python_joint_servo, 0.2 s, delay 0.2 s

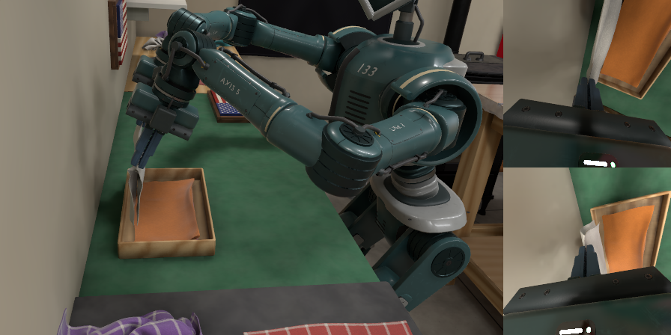R joints 103 6 -89 71 -100 86 -25, 576 24 173, 41 0 -91, -91 0 -41, 2. L joints 92 42 -73 92 73 -92 -43, 576 214 172, 41 1 -91, -91 0 -41, 2. Torso joints 320. Base. Camera 538 998 535, -18 -89 -43, -98 16 8
right.servo_j([1.801, 0.101, -1.555, 1.244, -1.753, 1.505, -0.428])
right.gripper.move(0.002)
left.servo_j([1.598, 0.728, -1.272, 1.605, 1.273, -1.607, -0.745])
left.gripper.move(0.002)
torso.move(0.320)
base.move(0.000, 0.000, 0.000)

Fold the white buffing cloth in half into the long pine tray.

right.servo_j([1.773, 0.100, -1.573, 1.233, -1.775, 1.474, -0.432])
right.gripper.move(0.000)
left.servo_j([1.566, 0.723, -1.284, 1.594, 1.244, -1.569, -0.748])
left.gripper.move(0.000)
